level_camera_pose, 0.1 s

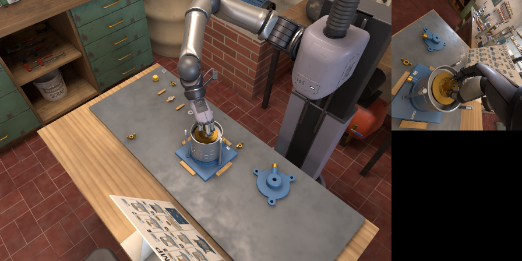R 11 736 593, -2 100 2, 38 3 -92, 17, tips 12 25 104, 20 55 105, 5 54 105, -8 34 50. Base. Camera 1755, -2 78 62, 100 3 0
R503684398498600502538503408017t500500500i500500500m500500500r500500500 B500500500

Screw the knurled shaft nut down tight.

R503684398499600500488500401002t503514495i499491498m500492497r500500498
